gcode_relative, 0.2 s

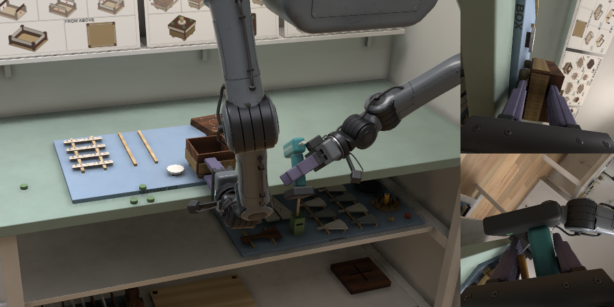R 119 21 864, -13 91 -39, -78 15 61, 51. L 270 164 826, 100 0 1, -1 0 100, 37. Base. Camera -1166 676 1630, 83 -33 -44, -35 -94 4

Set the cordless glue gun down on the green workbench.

T1 G91 G1 X0.0 Y0.0 Z0.0 A0.0 B0.0 C0.0 S50.3
T2 G91 G1 X-11.6 Y-0.3 Z-0.1
